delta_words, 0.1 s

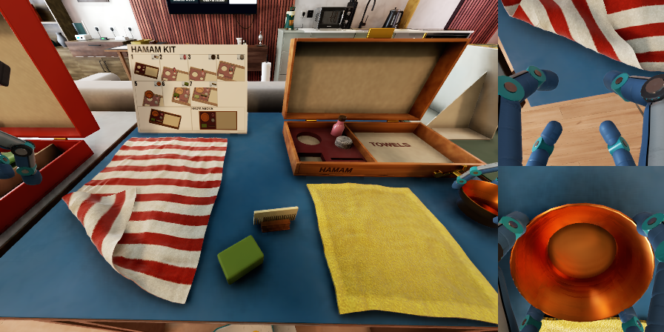R 505 275 203, 0 100 0, -70 0 -71, 108, tips 0 -61 123, 61 0 123, 0 60 123, -58 0 124. L -312 153 130, 0 100 0, 85 0 53, 55, tips 0 34 123, 34 0 123, 0 -34 123, -34 0 123. Base. Head -14 42. Camera 324, 0 67 74, 100 0 0

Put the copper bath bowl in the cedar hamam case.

R left 12 up 23 away 10 tipaway 0 close 15t500515501i477500501m500477501r521500501 L right 0 open 1t500500500i500500500m500501500r500500500
